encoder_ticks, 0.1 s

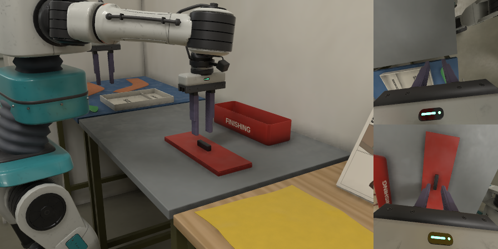R joints 83 63 -92 118 -97 84 -25, 393 -275 71, 0 0 -100, -99 17 0, 36. L joints 92 64 -89 126 -88 92 140, 363 258 142, 0 0 -100, -98 20 0, 40. Torso joints 361. Base. Camera -275 -1026 408, 60 74 -31, 77 -63 -1
2989,2764,999,3388,944,3004,1764,36,3097,2780,1033,3480,1051,3090,3639,40,361,0,0,2048

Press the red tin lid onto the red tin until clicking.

2987,2763,998,3388,944,3002,1763,36,3097,2780,1033,3480,1050,3091,3639,40,361,0,0,2048
